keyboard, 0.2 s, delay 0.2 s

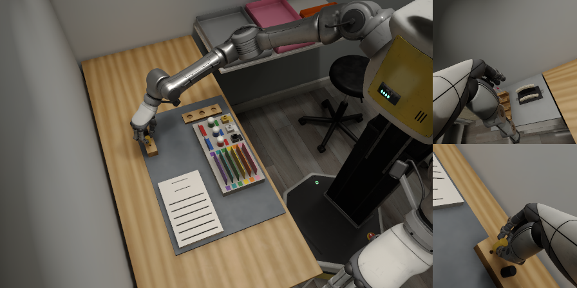R -260 1060 762, -3 100 -3, -64 -4 -76, 11, tips 16 37 134, 26 65 135, 6 64 135, -11 44 67. L 234 599 141, 0 100 0, 81 0 59, 104, tips 9 10 133, 25 -112 135, 7 -113 135, -11 -113 131. Base. Camera 1156, 0 82 57, 100 0 0

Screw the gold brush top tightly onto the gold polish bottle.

R> d27 r17 w11 q13 x11 ring 0 1 -2
